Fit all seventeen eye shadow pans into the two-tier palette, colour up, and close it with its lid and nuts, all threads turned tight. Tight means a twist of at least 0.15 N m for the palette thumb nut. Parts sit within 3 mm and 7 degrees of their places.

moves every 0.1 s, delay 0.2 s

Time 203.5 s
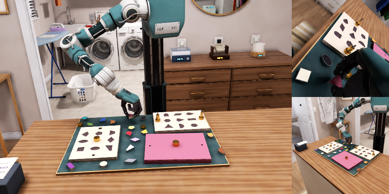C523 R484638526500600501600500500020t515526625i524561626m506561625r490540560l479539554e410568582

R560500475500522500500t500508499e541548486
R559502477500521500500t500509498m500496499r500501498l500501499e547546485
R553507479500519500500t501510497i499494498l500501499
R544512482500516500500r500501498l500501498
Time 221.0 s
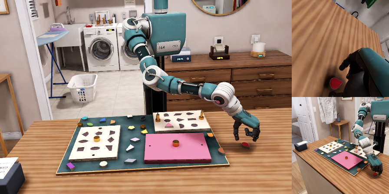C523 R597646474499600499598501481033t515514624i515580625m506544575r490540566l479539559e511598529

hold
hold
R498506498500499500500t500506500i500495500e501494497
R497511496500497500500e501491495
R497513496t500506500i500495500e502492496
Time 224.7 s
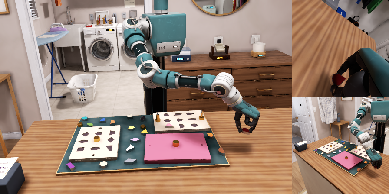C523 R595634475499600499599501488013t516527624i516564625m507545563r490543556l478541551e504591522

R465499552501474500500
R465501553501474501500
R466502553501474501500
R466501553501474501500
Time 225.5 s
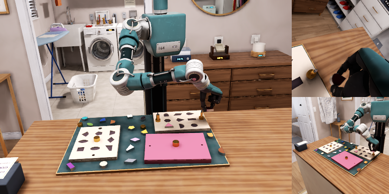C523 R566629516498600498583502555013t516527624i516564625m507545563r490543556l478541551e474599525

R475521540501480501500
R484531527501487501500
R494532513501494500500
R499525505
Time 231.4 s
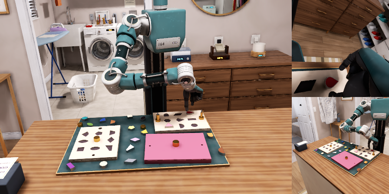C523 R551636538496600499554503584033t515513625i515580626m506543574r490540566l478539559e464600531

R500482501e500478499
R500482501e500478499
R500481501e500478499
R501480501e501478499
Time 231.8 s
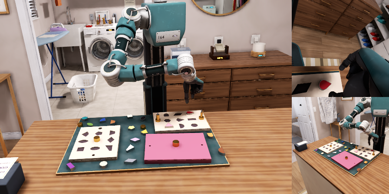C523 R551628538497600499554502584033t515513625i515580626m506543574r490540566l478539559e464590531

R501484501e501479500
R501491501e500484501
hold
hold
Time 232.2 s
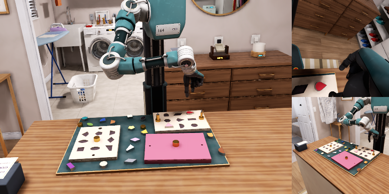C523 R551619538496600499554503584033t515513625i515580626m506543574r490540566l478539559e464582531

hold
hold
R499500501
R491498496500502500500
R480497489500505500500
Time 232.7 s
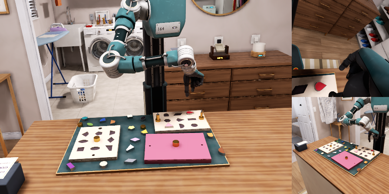C523 R551619538497600499554502584033t515513625i515580626m506543574r490540566l478539559e464580531

R466498480499509500500
R456500474499511500500
R450501470500512499500
R449502469500513499500
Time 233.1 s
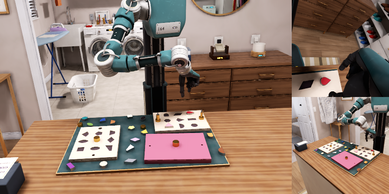C523 R543618533497600499559503580033t515513625i515580626m506543574r490540566l478539559e456578533

R450502469500513500500
R451504470499513500500
R451509470499513500500
R452515472500512500500
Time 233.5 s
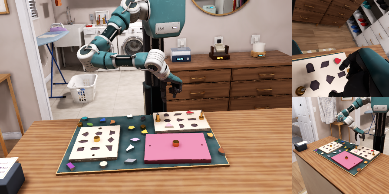C523 R522618520498600500573502568033t515513625i515580626m506543574r490540566l478539559e438572539

R457525474500511500500e482490512
R464535478500510500500
R475541485500507500500
R486541492499504500500
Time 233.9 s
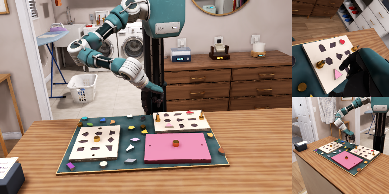C523 R503624507499600500584501554033t515513625i515580626m506543574r490540566l478539559e428568546

R495533497
R499524500
R501513501
hold
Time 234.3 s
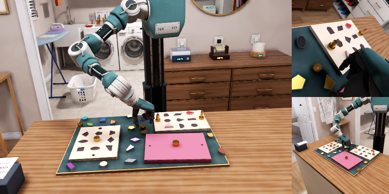C523 R495640502499600500588501548033t515513625i515580626m506543574r490540566l478539559e428572548

hold
hold
R500500501
hold
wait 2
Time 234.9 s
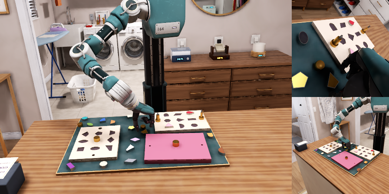C523 R495643502499600499588501548033t515513625i515580626m506543574r490540566l478539559e429573548

R500505501t500505500i500495500
R500509501501500501500
R500512502t500505500i500494500
R500511501t500504500i500494500
R501509501t500504500i500494500
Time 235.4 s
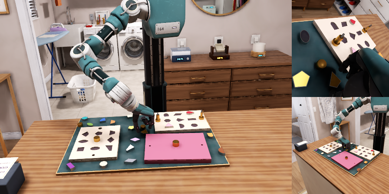C523 R495645502498600500588501548027t515517625i515575626m506543574r490540566l478539559e430574548

R501505501t500504500i500494500
R501503501t500505500i500494500
Rt500505500i500494500
Rt500505500i500493500
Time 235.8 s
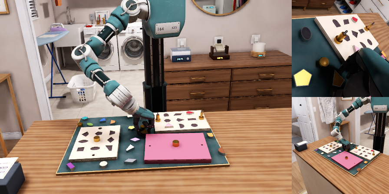C523 R495648502498600500588501548019t515522625i515569626m507543574r490540566l478539559e431575548

R500500501t500505500i500493500
Rt500503499i500495499
Rt501508498i502492497m500500497r500500498l501500498
Rt501509498r500500497
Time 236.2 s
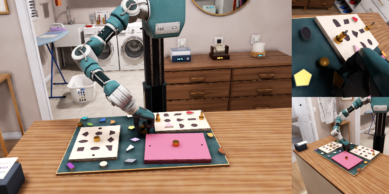C523 R495648502498600500588502548014t515525625i515564627m507543574r490540566l478539559e431575548

Rt501512497i502490497m500500497l501501497
Ri501490498m500500497r500500497
Rm500500497r500500497l500500498
Rt500510498i501489497m500500497r500500497l500500498
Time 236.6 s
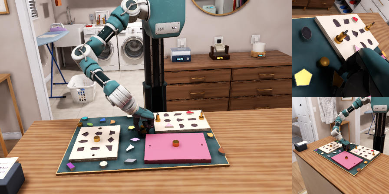C523 R495648502498600500588502548013t515526624i516563626m507544571r490540563l479540557e431575548

Rm500500497r500500497l500500498
R501499501m500500497r500500497l500501498
R501496501500501500500t501511498m500500497l500501498
R503485502500502500500m500500497r500501498l500501498
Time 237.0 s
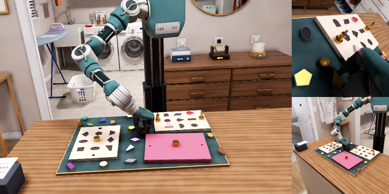C523 R495648502498600500588502548013t515526624i515563626m507544568r490540560l479540554e431575548

R508476504500506500500
R524476512499519500500m500501498r500501498l500501498
R539483520499533501500
R547491524500539500500e487495513
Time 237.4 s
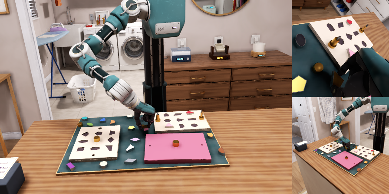C523 R497641503498600500591502542013t515526625i515563626m507544564r490541557l478541552e429573549

R547496524500539499500r499502499e496507514
R545500524500538499500e506528523
R545501523500538499500e517542528
R543502522500538500500e527547528
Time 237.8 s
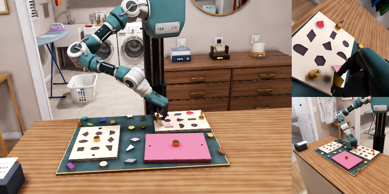C523 R515638513498600500599502490013t515526625i515563626m507545563r490542556l478542551e425573554

R542503520499537500500
R536507517499532500500
R523513511500521500500
R510517505500510501500
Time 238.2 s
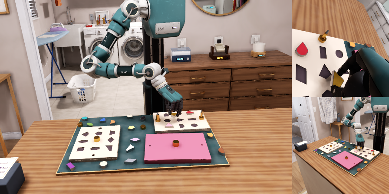C523 R533638522500600500581500442013t515526625i515563626m507545563r490543556l478542550e435592566

R502512501
hold
hold
hold
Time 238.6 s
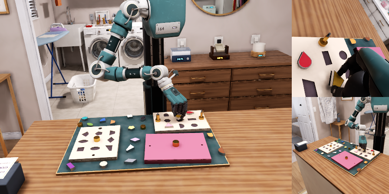C523 R537642525499600500572501431013t515526625i515563626m507545563r490543556l478542550e443600573

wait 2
R502502499
hold
R502502500
hold
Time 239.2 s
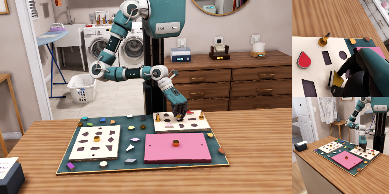C523 R537643524499600500573501431013t515526625i515563626m507545563r490543556l478542550e444600573

hold
R502504500499500499500
R503507499
R503506500499500500500
R503503500
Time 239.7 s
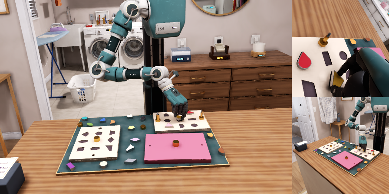C523 R538644524500600499573500431013t515526625i515563626m507545563r490543556l478542550e444601573

R502502501
R500502501
hold
R499502500
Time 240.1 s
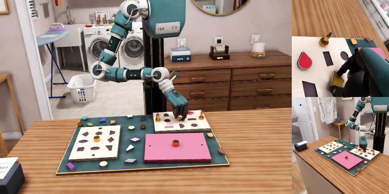C523 R538645524500600499573499431013t515526625i515563626m507545563r490543556l478542550e445601573

R500502499
R501502499
hold
hold
hold
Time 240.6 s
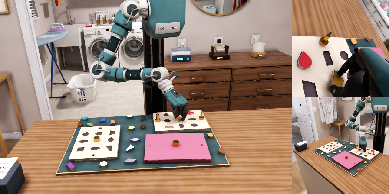C523 R538645524500600499573499431013t515526625i515563626m507545563r490543556l478542550e444601574

Rt501505499i501495499
Rt500499500i500499500
R501502501i500501500
Rt500499500i500502500
Rt500499500i500503500
Rt500497500i500503500
Rt500491499i500511499m500500502r500498504l500499503
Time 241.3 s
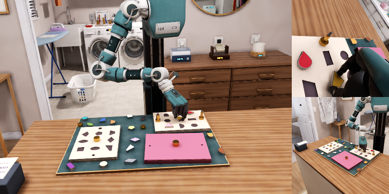C523 R538645524500600499573499431016t515524625i515564626m507545563r490543556l478542550e444601574

Rt500485499i500518499m500499507r500499504
Rt500482499i500521498m500498508r500498507l501498506
Rt500485499i500516499m499499507l500499503
Rt500496500i500503500m499500504r500500504l501498503
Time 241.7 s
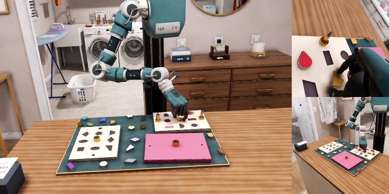C523 R538645524500600499573499431028t515517624i515574625m507544566r490541559l478541553e444601574

Rt500504501i500496501m500501503r500500502l501499503
Rt500507501i500494501r500500502
Rm500500501r500500502
Rt500505500r500500502l500500501
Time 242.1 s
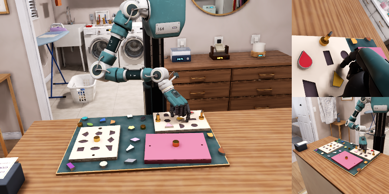C523 R538645524500600499573499431044t515506624i515586625m506543573r490541564l479539557e444601574

hold
Rt500503500
hold
R501501500
hold
R502495499500501500500
R503484497500502500500t500499500
R510481488500508500500
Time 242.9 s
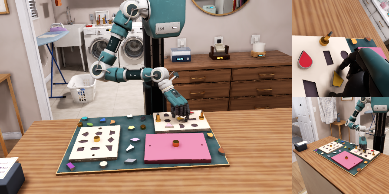C523 R538645524500600499573499431036t515513624i515582625m506543574r490541566l479539559e444601574

R521487473500518500500
R531495461501526500500
R535500456501529500500
R535502455500530500500e567509481
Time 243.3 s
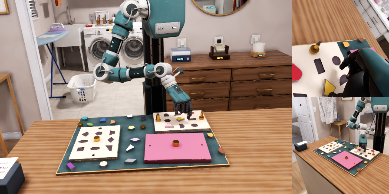C523 R542638519500600499563499423036t515512624i515582625m506543574r490541566l479539559e452604571

R534502456500530501500e561498471
R531503460500528501500e556491470
R527505465500524501500
R520510476499517500500
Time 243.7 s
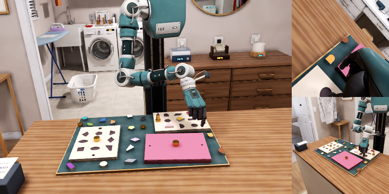C523 R557638500500600500526500403036t515512624i515582625m506543574r490541566l479539559e479608564

R511514488499509500500
R503513497
R499508501
hold
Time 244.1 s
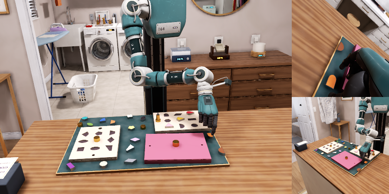C523 R566641489499600499500499400036t515512624i515582625m506543574r490541566l479539559e495605559

hold
hold
hold
hold
R499500501
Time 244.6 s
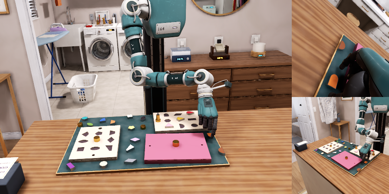C523 R566643489499600499500499400036t515512624i515582625m506543574r490541566l479539559e495605559

hold
R499500501
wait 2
R500505500t500502500i500497500
R501509500t500504500i500495500
R501510500499500500500t500505500i500495500
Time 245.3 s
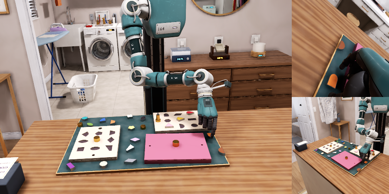C523 R566643489499600499500499400036t515512624i515582625m506543574r490541566l479539559e495605559

R500509500t500504500i500495500
R500507501t500504500i500495500
R500505501t500504500i500495500
Rt500504500i500495500
